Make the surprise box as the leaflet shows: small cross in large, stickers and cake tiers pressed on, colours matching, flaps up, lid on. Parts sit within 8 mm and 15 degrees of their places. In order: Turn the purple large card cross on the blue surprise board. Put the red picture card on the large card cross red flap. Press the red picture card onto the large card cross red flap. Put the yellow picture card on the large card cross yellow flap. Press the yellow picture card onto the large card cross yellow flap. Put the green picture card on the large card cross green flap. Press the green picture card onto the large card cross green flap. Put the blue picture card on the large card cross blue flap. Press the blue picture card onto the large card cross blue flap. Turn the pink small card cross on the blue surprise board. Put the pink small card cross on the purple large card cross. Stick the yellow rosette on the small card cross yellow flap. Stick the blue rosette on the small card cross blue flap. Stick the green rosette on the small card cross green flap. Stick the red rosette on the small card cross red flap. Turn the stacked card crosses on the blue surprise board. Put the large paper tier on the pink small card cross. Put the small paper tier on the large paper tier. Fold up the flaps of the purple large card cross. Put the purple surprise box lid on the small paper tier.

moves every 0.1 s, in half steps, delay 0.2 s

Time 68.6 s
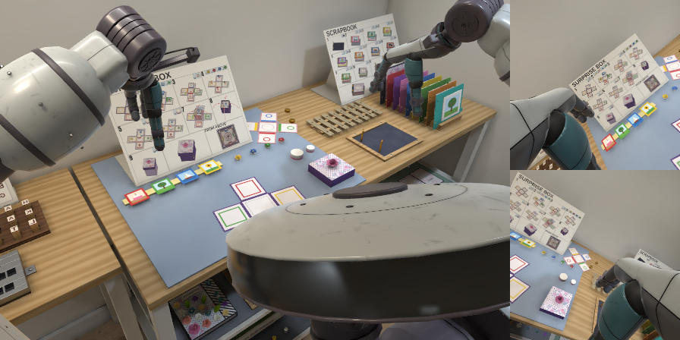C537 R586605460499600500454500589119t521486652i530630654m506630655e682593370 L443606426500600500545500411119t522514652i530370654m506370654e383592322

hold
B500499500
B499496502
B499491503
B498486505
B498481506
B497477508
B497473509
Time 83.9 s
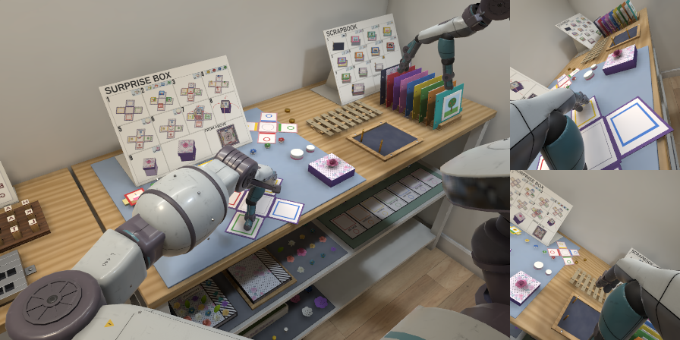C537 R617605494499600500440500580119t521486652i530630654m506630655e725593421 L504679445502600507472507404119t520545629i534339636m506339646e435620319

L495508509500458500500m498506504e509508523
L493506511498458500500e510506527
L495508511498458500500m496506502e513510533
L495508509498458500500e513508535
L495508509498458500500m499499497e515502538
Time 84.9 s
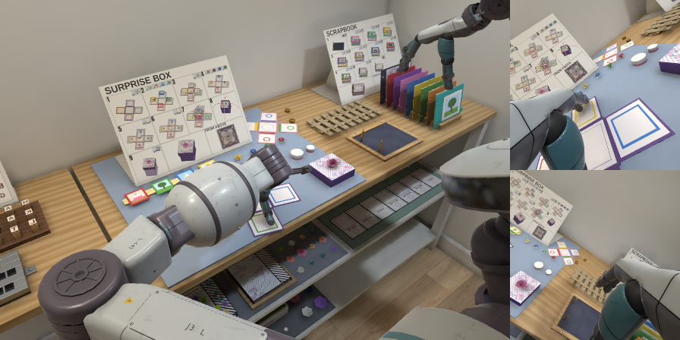C537 R616605494500600500440500580119t521486652i530630654m506630655e725593421 L502679449498600507540507408119t520545629i534339636m506339645e439622331

L507506493500478502500e511498523
L503506495
Lm497503502
Lm496504502
Lm495505503
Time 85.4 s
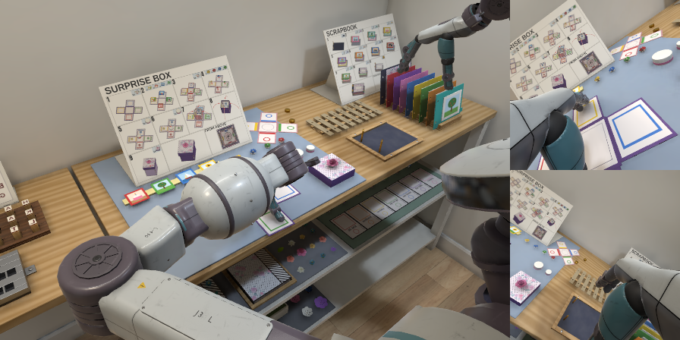C537 R617605494499600500440500580119t521486652i530630654m506630655e725593421 L502679449496600506559507419119t521545629i534339636m507339646e442622337

Rt506503501i500503499m500501500 Lm495506504
Rt542529502i502516493m500510499 Lm497506504
Rt570565487i505533481m500527494 Lm500507504
Rt566598462i507541470m500545482
Rt521608443i505528477m501541479
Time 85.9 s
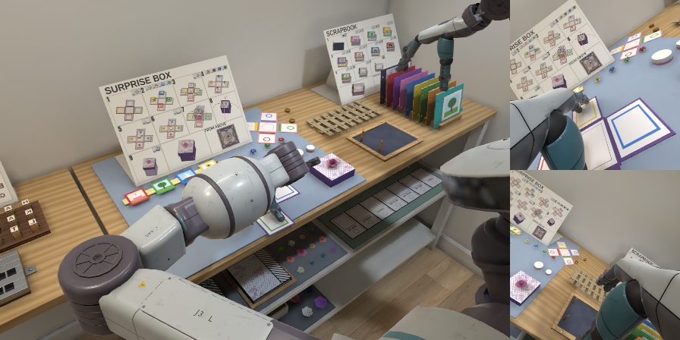C537 R617605494499600500440500580117t547500655i531639650m506636654e725593421 L503679449495600506559508419119t521545629i534339636m503340648e442622337

Rt485580452i503515485m501529480
Rt474543475i501507492m501514487
Rt485512495i499501499m500505495
Rt495493507i492476518m499474518
Rt491475515i489435531m499415525
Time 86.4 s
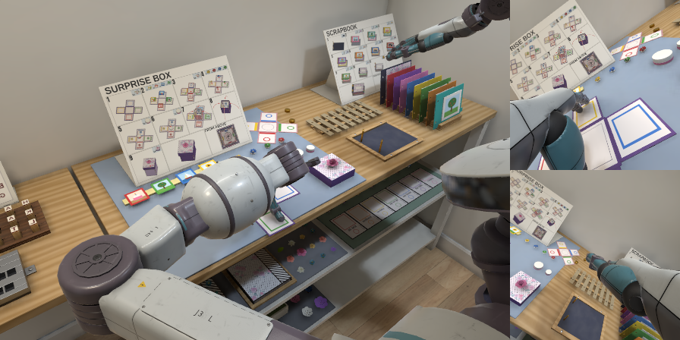C537 R616605494499600500440500580035t580623594i537671627m507687628e725593421 L502679449495600506559508419119t521545629i534339636m504340648e442622337

Rt477460514i491405524m501378486
Rt458451501i496422508m503400450
Rt452450494i500459497m503452447
Rt453449494i500486497
Rt459453491i500493498m500497491
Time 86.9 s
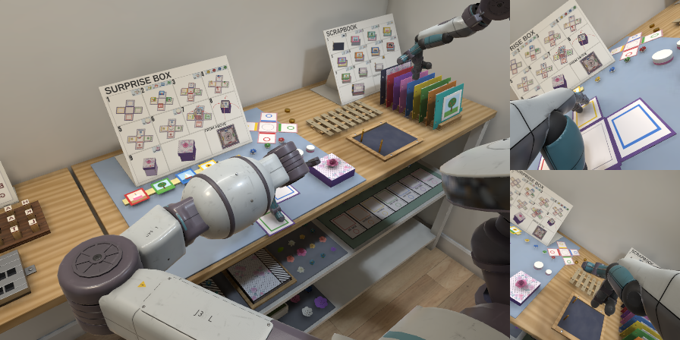C537 R617605494499600500440500580000t577605609i524576658m508558612e725593421 L502679449495600506559508419119t521545629i534339636m504340648e442622337

Rt463453488i499493499m500500494
Rt463454489i499494499
R498502502t464453488i498494499m500501497
R499502506502502502500t464453489i497495498
R497504510503502506500t462451488i497495498
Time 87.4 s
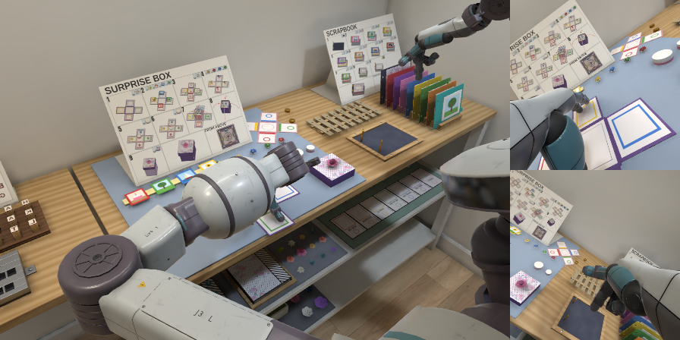C537 R616605494499600500440500580000t573604612i523574657m508554594e725593421 L502679449495600506559508419119t521545629i534339636m504340648e442622337

R496506515503502508500t462452491i496495498e502510500
R495508519505502507500t461450493i495498498e504508497
R493506523507504509500t463450491e502512500
R489508526508504511500t460449495i494498498e504524501
R488510530510504515500t459447495i495498498e504528501
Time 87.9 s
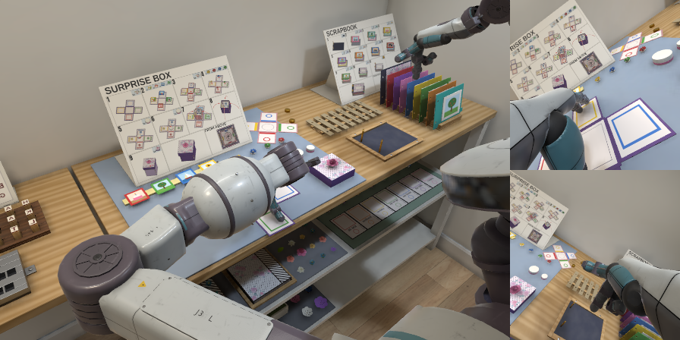C537 R615606497495600503442494581000t581607604i524572657m508554593e726595420 L502679449495600506559508419119t521545629i534339636m504340648e442622337

R484510530510504515500t459447495i495499498
R482510533512504516500t458447495i496499499e501536506
R478510533513504518500t458447495e501540506
R473510536513502520500t458447495i496500499e497546510
R468508535513502522500t456445493i497500499e497546510
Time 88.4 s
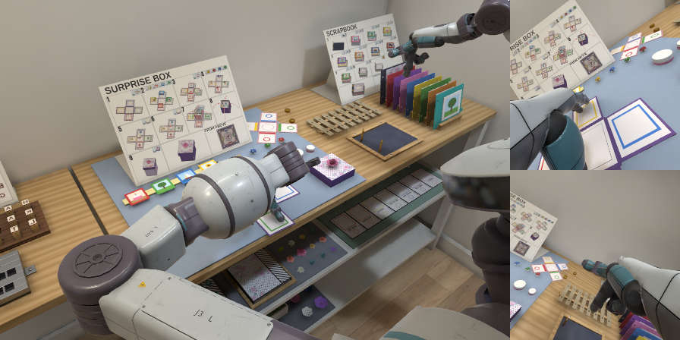C537 R611608505482598511447481582000t581607604i524572657m508554593e727600421 L502679449495600506559508419119t521545629i534339636m504340648e442622337

R464510533515500522500t455444493i497500499e497544510
R456504530517498524500t457446494e490548516
R450504529517498524500t457446494i498501499e488544516
R443502526516496526500t456445493i498501499e488540518
R438498521518494526500t454444492i498501499e484538518
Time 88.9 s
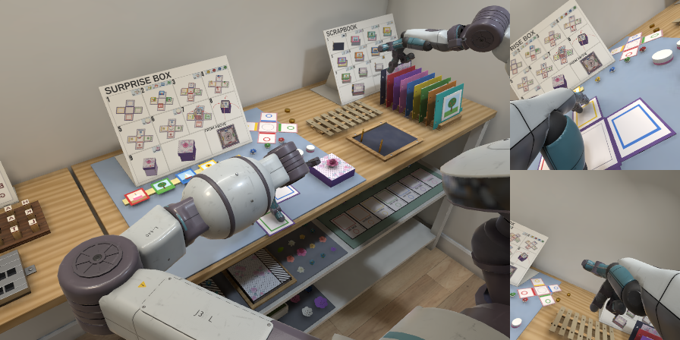C537 R602609513464590523452461579000t581607604i524572657m508554593e726611423 L502679449495600506559508420119t521545629i534339636m504340648e442622337

R431494516518490526500t454444492e483532521
R426492508520488526500t455445493e482530519
R422486503520486528500t455445493i499501499e475530524
R419482499520486529500t455444492e475528524
R421480497522484529500t453443492e469524526
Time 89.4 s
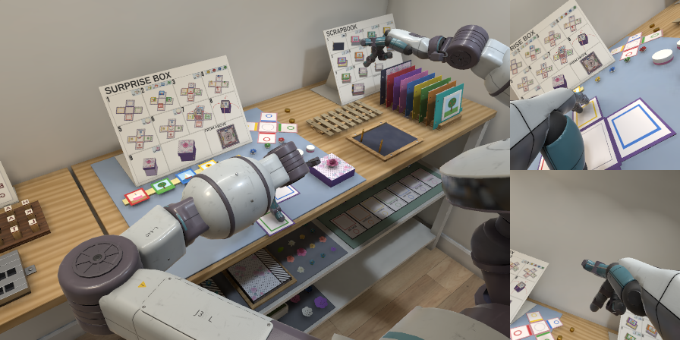C537 R585607517444576532458440568000t581607604i524573657m508554593e721621429 L502679449495600506559508420119t521545629i534339636m504341648e442622337

R420474493524482529500t453443492e469520526
R424472492524480531500t454445493e469516526
R430472488526476531500t452443492e467516527
R435476483528472526500t454445493e467508527
R440482474527468522500t452443492i500501499
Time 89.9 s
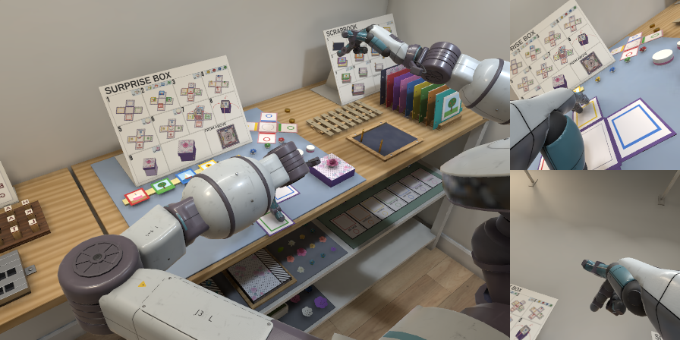C537 R564599515422553534466419549000t581607604i524573657m508554593e713627435 L502679449495600506559508420119t521545629i534339636m504341648e442622337

R445492465525466519500t452443491e469502524
R448504457524462513500t452443492e467504525
R453518450523460507500t453445493e471498522
R458530443520458501500t453445493e469496523
R463540438518458498500t453445493e474488520
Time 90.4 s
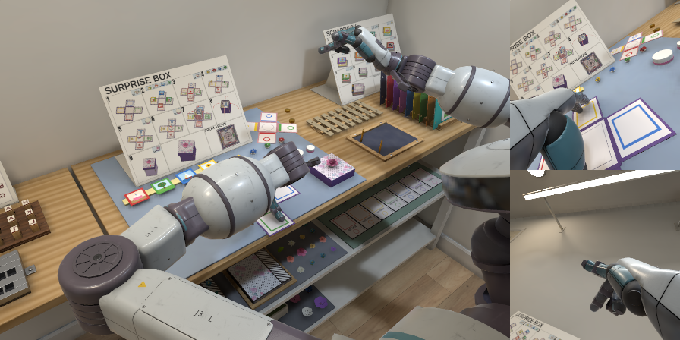C537 R549596506408533519470406519000t581607604i524573657m508554593e705628442 L502679449495600506559508420119t521545629i534339636m504341648e442622337

R469552438517456492500t453445493e472488520
R477558439514456488500t453445493e472486520
R486564443514458482500t453444492
R495568446511460478500t451443491
R501568451509462477500t451443491
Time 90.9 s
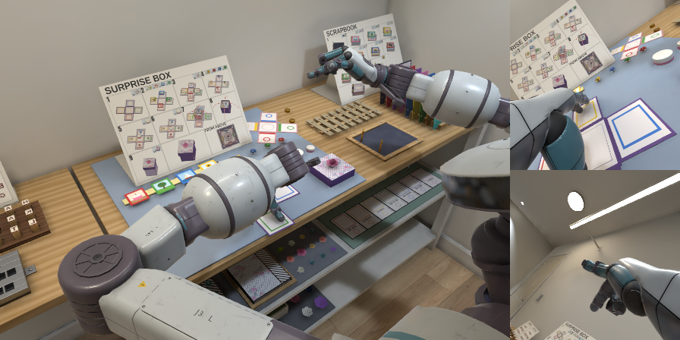C537 R542607488408537490464407492000t581607604i524573657m508554593e698626447 L502679449495600506559508420119t521545629i534339636m504341648e442622337

R506570457509466477500t453444492e476482515
R511566466507468475500t453445492e480482513
R516560470507472475500t453445493e480480513
R519558475505476475500t451443491i501501500e483484510
R520550481505478477500t453445493e487486508
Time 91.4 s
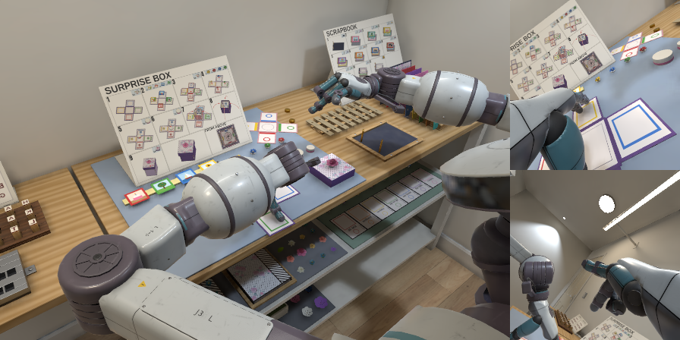C537 R543624476423555468453417472000t581607604i524573657m508554593e693623450 L502679449495600506559508420119t521545629i534339636m504341648e442622337

R518542485503482479500t451443491e487488508
R517536490503486481500t453445493
R513528492502488486500t452443491i499501499
R511520494503490490500t454445492
R506512497501494494500t454445492
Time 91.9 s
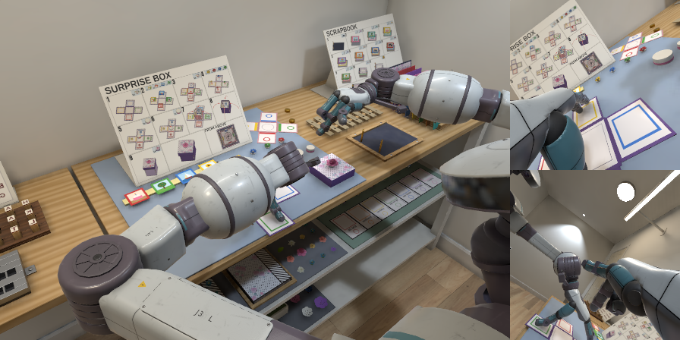C537 R549636471439568460444427461000t581607604i524573657m508554593e690620452 L502679449495600506559508420119t521545629i534339636m504341648e442622337

R502506500t452443491
Rt453445493
Rt453444492
R500500502t452443491
Rt451443491i500501499
Rt453445493
Rt453445492 Lm502499499
Rt453445493 L500500500m501500499
Rt453445493 L500486500m500501500
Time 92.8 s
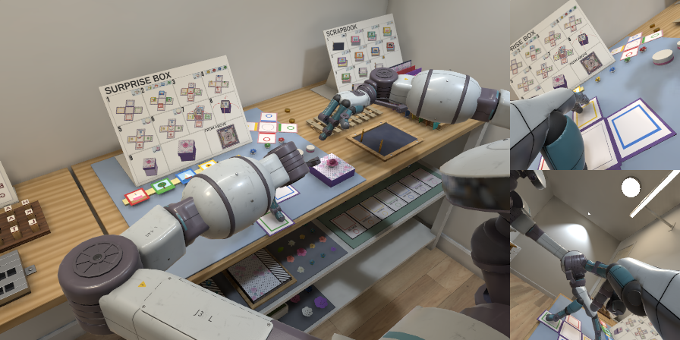C537 R550639470443570458443429458000t581607604i524573657m508554593e689620452 L502679449495600506559508420119t521545629i534339636m504341648e442622337

Rt453445493 L500460500i500499499m499500500
Rt453444492 L500434500i499502501m500503501e500464502
Rt451443491i501501499 L500424500i498502500m501502498e500458502
Rt451443491 L502432500i497501496m501504494e500462502
Rt453444492 L500458500i497495492m501498489
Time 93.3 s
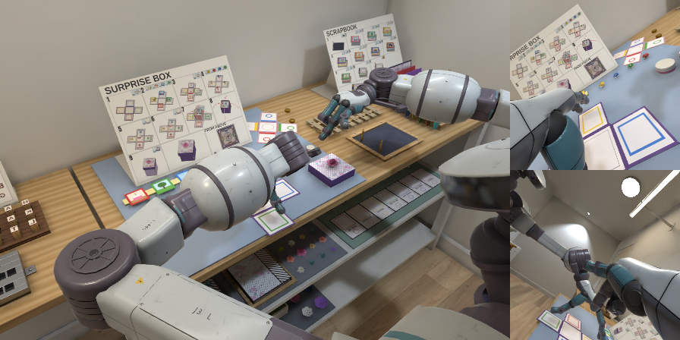C537 R550639470443570458443429458000t581607604i524573657m508554593e689620452 L502670449495600506559508420119t521545630i534340636m504342648e442619337

Rt453445492 L500482500i498497493m501494488
Rt453445493 Li499499497m500497491
Rt452443491i500500499 Li500502500m500497493
Rt454445493i499500499
Rt452443491 Li500502501
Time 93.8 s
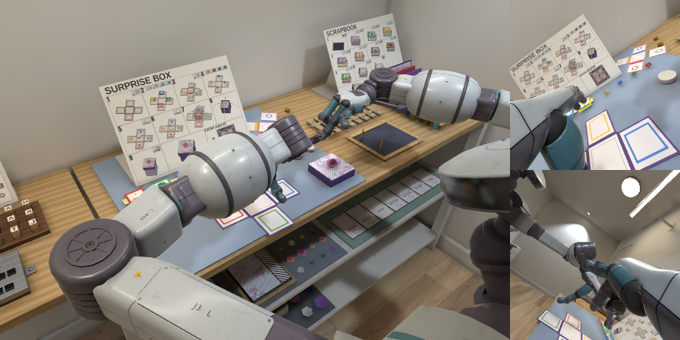C537 R550639470443570458443429458000t581607604i524573657m508554593e689620452 L502663449495600506559507420119t521545630i530339630m506341634e442614338

Rt454445493 Lt500496505i498506507m500513505
Rt452443491 Lt501488512i495514514m500556508
Rt453445492 Lt500478518i493521518m501591485
Rt453444492i500501499 Lt500475516i493522514m503586464
Rt453445492 Lt503482510i496515508m504550456
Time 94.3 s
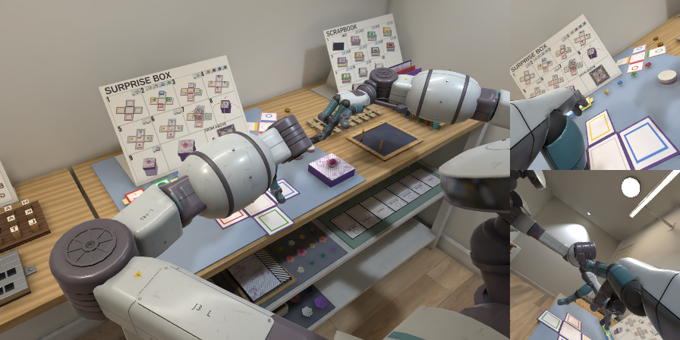C537 R550639470443570458443429458000t581607604i524573657m508554593e689620452 L502663449495600506559507420119t522538638i527348640m505376640e442614338

Rt453445492 Lt502489505i498511505
Rt451443491 Lt501495502
Rt451443491 Lt498497501m500501496
R494502497t451443491 L490500501500506500500t498496501i500503501
R472508486500504500500t453445492 L465502499500518500500t498493501i500504501m500500499
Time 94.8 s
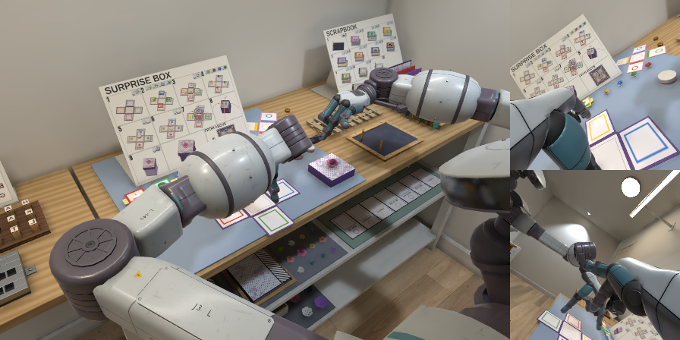C537 R550639470443570458443429458000t581607604i524573657m508554593e689620452 L503663449495600506559507420085t523514652i521371653m508446594e442614338

R448516473500508500500t453444492 L433502497498534498500t499491501i500507501
R424522462500512500500t453445492i501501499e475500512 L404502495498546498500t500490500i500508500e461506407
R413524458502514500500t453445493 L390502495498556498500t500489500i500507499e461504396
R409526454502514500500t453444492 L386504496497558496500t500489500i500506498e469506405
R411526456500514500500t451443491 L387504498497558496500t500489500i500506499e477510422
